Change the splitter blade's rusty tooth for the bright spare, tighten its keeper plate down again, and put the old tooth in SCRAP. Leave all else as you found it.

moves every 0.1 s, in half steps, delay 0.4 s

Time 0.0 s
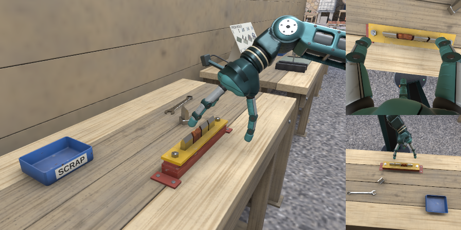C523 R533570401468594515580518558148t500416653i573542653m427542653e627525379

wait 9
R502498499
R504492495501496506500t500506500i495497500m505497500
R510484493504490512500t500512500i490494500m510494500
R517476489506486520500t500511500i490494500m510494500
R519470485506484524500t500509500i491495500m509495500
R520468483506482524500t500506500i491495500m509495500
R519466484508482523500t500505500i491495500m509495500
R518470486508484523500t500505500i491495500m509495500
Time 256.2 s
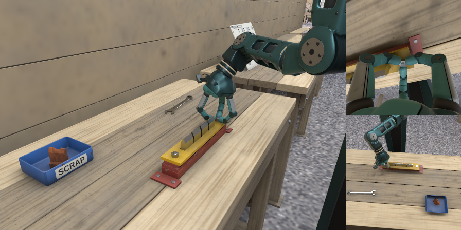C523 R540589440500600500600500505013t500485636i512507636m487508635e581524380

R500500500500488500500i501500500m499500500
R500500500499440498500t500498500i502501500m499501500
R500500500500410500500t500497500i502501500m498501500
R498500501500398500500t500496500i504502500m496502500
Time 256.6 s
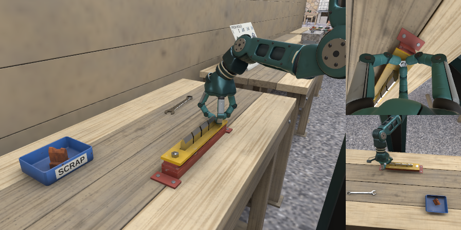C523 R540589440500600500582500443014t500485636i513507636m486508636e586523372

R498500501500394500500t500501500i499500500m501500500
R500500500500392500500t500504499i496498498m504498498
R500500500500410500500t500507498i493496497m507496497
R500500500498448501500i493496496m507496496
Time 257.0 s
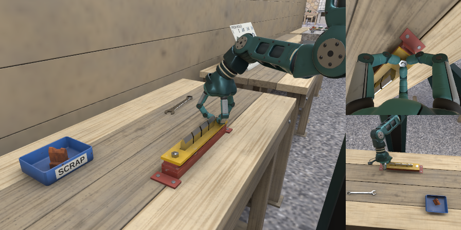C523 R540589440500600500596500472018t500483636i514508636m485509636e584523375

R500500500498480501500t500504498m505497497
R500500500500494500500
hold
Rm505497498
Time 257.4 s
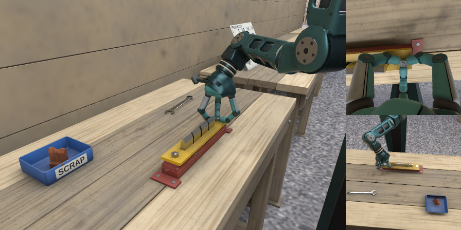C523 R540589440500600501590500544014t500485635i513507635m486508635e579524386

Ri496497498m504497498
R500500500500520500500
R500500500500562500500t500502498i496498498m504498498
R500500500500594500500i497498498m503498498
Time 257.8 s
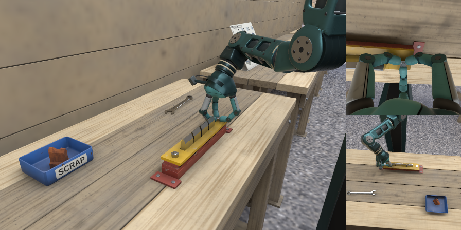C523 R540589440499600501585500552013t500485635i512507635m487508634e578524388

R500500500500606500500t500502499m503498499
R500500500500604500500
R500500500500600500500
R500500500501588502500t500502499i498499499m502499499
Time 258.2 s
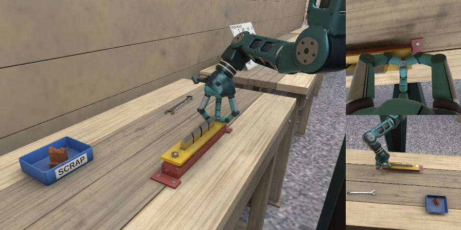C523 R540589440500600500597500525013t500485635i512507635m487508635e580524384

R498500501501556502500t500501500i499500500m501500500
R497500499501518502500t500499500i501500500m499500500
R500500500500468500500t500498500i501501500m499501500
R500502500500426500500t500497499i502501499m498501499
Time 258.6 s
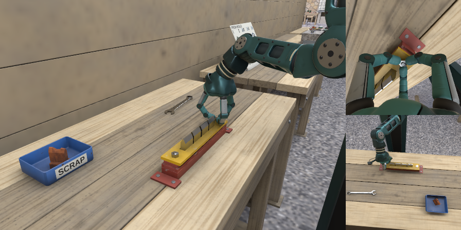C523 R540589440501600500588499453013t500485635i512507635m487508635e584523374

R498502501500404500500t500497500m498501500
R498500501500396500500t500501501i499500501m501500501
R500498500500392500500t500501500i499499500m501499500
R500500500500394500500t500505498i494497497m506497497
